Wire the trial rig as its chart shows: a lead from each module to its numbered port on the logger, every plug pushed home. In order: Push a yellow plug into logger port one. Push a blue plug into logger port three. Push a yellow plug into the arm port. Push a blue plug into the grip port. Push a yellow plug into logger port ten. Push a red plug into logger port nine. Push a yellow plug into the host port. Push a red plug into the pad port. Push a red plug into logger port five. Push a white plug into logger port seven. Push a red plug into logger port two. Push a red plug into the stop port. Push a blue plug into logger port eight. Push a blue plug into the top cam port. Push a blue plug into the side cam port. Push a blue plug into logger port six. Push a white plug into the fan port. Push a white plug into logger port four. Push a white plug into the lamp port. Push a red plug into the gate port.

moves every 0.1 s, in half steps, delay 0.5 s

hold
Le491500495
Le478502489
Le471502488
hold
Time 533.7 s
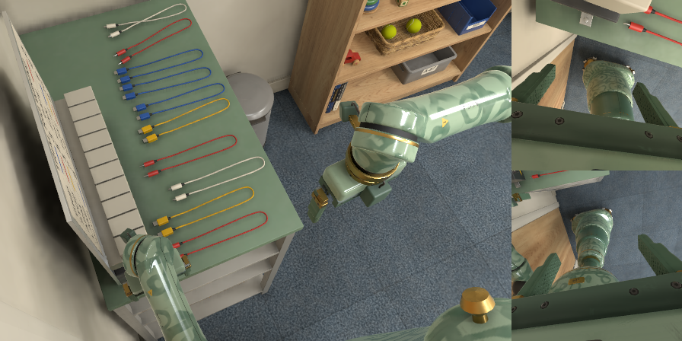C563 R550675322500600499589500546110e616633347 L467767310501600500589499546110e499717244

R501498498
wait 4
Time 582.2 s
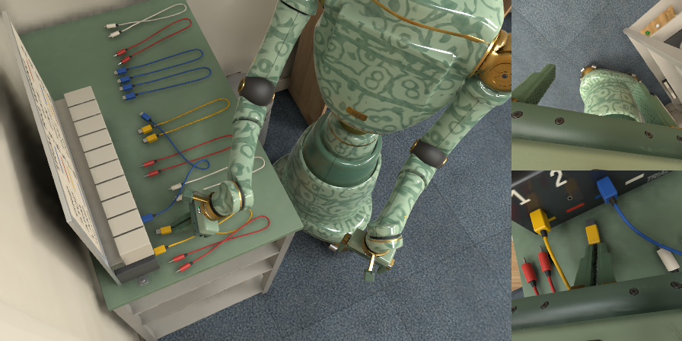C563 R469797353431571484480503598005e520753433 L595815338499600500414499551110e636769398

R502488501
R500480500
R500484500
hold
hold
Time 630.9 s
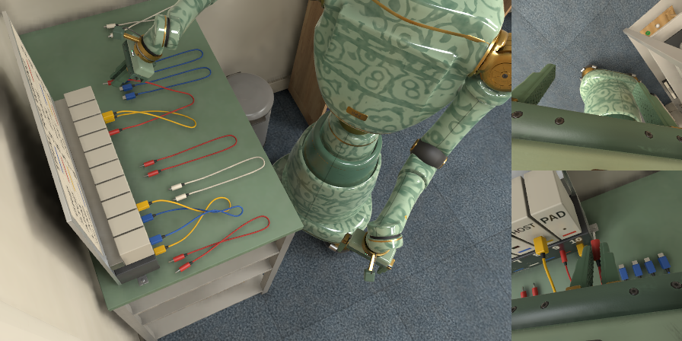C563 R426765438433570475466501594012e496737515 L595815338500600500414499551110e636769398

R496500499
hold
hold
R494498498
R488498495500502503500
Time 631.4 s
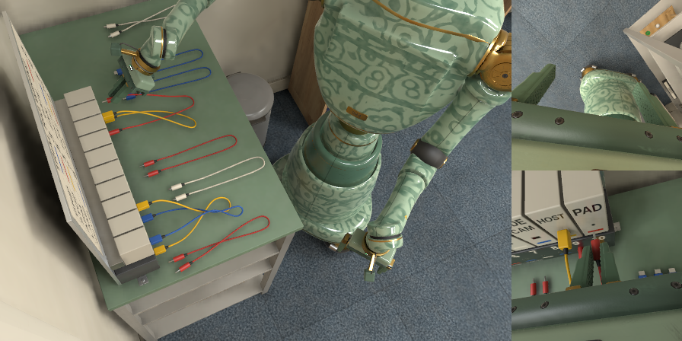C563 R425767431435570469458501591012e493735512 L595815338500600500414499551110e636769398

R485498495
R485500495
R487498494
R487498494
R482498493
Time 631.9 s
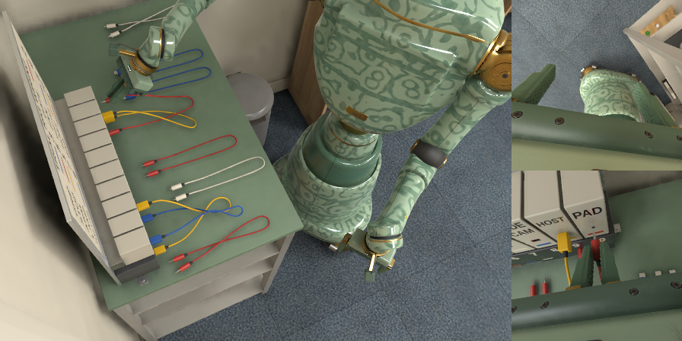C563 R423767430435569469458501591012e492735511 L595815338500600500414499551110e636769398

R481498492
R478498492
R477498491
R482498493
hold
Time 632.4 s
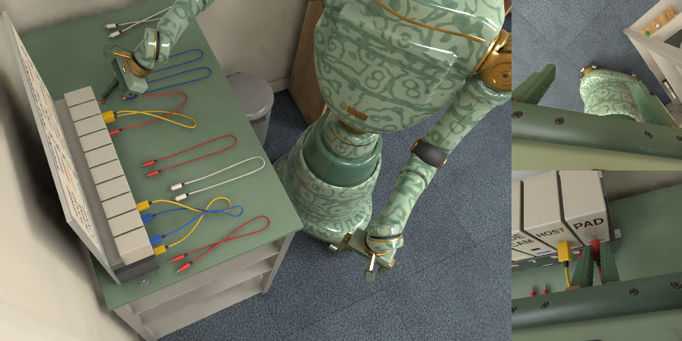C563 R420767429435569470459501591012e491735509 L595815338499600500414499551110e636769398

R487498497
R491498498
R497498500
R500498500
R502498501
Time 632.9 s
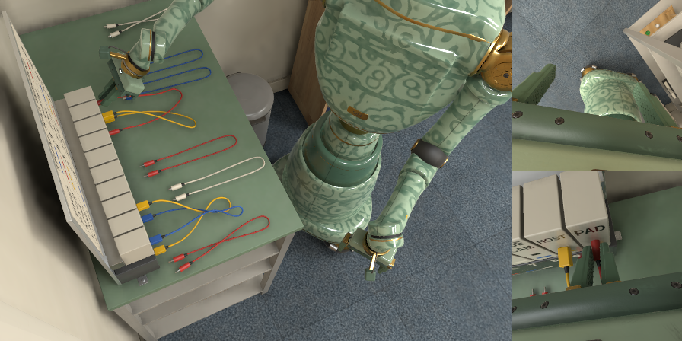C563 R419767429435570470459501591012e490734508 L595815339499600500414499551110e636769398

hold
hold
hold
hold
hold
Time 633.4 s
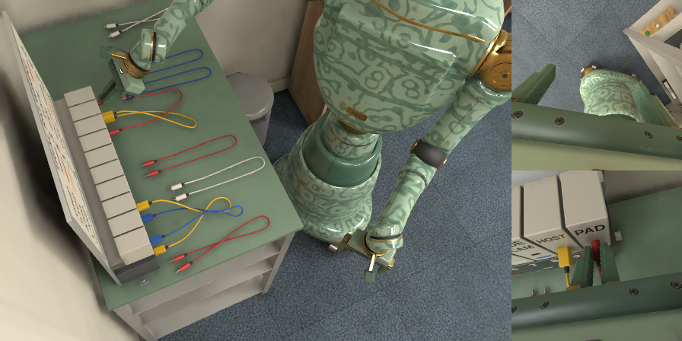C563 R419767429434569470459501591012e490735509 L595815338500600500414499551110e636769398

R503496503
hold
hold
hold
R503496503500500500510
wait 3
R504492501
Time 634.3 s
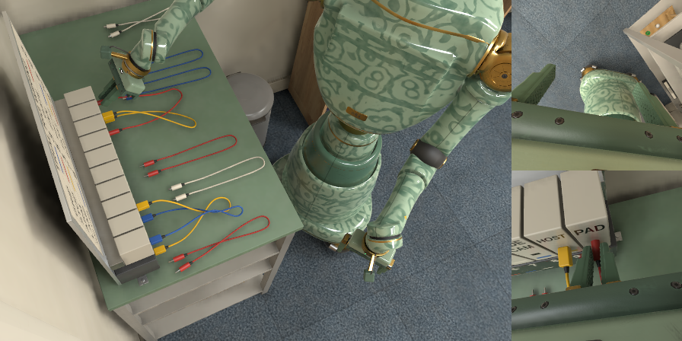C563 R419767429434569469459501591012e491735509 L595815338500600500414499551110e636769398

R513476503501500498500
R520470501
R524476494
R532486480498500499500
R548492462
